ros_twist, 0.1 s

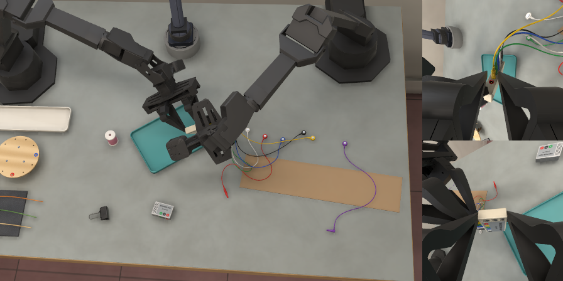R 332 36 140, 49 45 -75, 5 -87 -49, 39. L 338 75 140, -57 -21 -79, 73 30 -61, 16. Camera 1062 192 1541, -44 -7 -90, 2 100 -9

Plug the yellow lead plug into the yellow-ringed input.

right_twist: {linear: {x: 0.000, y: 0.000, z: 0.000}, angular: {x: 0.00, y: 0.00, z: 0.00}}
right_gripper: {position: 0.035}
left_twist: {linear: {x: 0.007, y: -0.008, z: 0.013}, angular: {x: -0.03, y: -0.04, z: 0.01}}
left_gripper: {position: 0.015}
